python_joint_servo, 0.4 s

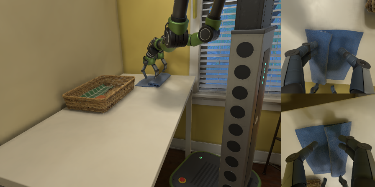R joints 6 9 79 16 -54 153, 579 -246 849, -4 -1 -100, -96 -28 4, 53, tips 0 -36 145, 12 35 147, -12 35 146. L joints -38 16 69 -33 -65 -117, 521 -57 847, -4 -2 -100, 96 28 -5, 53, tips 0 36 145, 12 -34 147, -12 -35 147. Torso joints 746. Base. Camera -321 984 1220, 63 -69 -35, -75 -65 -7
right.servo_j([0.097, 0.158, 1.386, 0.284, -0.935, 2.668])
right.gripper.move(0.053)
right.move_thumb(0.000, -0.036, 0.145)
right.move_index(0.012, 0.035, 0.147)
right.move_middle(-0.012, 0.035, 0.146)
left.servo_j([-0.659, 0.283, 1.211, -0.572, -1.135, -2.048])
left.gripper.move(0.053)
left.move_thumb(0.000, 0.036, 0.145)
left.move_index(0.012, -0.034, 0.147)
left.move_middle(-0.012, -0.035, 0.147)
torso.move(0.746)
base.move(0.000, 0.000, 0.000)

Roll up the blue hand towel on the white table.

right.servo_j([0.291, -0.207, 1.684, 0.936, -0.653, 2.044])
left.servo_j([-0.976, 0.091, 1.372, -1.125, -1.244, -1.605])
